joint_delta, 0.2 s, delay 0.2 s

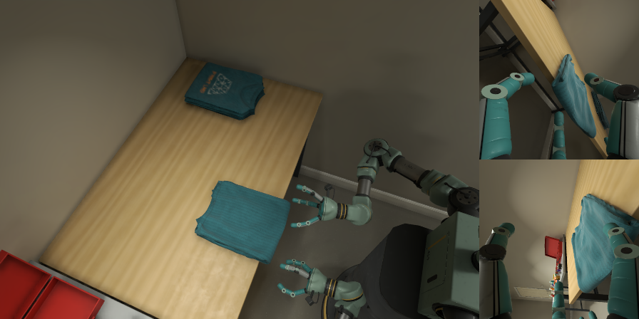R joints 68 38 -96 131 3 -99 -33, 561 -87 125, 98 22 1, -8 39 -92, 142, tips 0 -82 146, 71 41 146, -71 41 146. L joints 58 39 -97 134 14 -120 -47, 521 144 40, 98 0 -18, 18 0 98, 89, tips 0 53 146, 45 -26 147, -45 -26 146. Torso joints 267. Base. Camera 520 492 1297, 23 -49 -84, -92 -39 -3

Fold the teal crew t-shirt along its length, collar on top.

R468472506520640321437500t500500500i500500500m500500500 L500500500500500500500501t500499500i500500500m500500500 B500500500
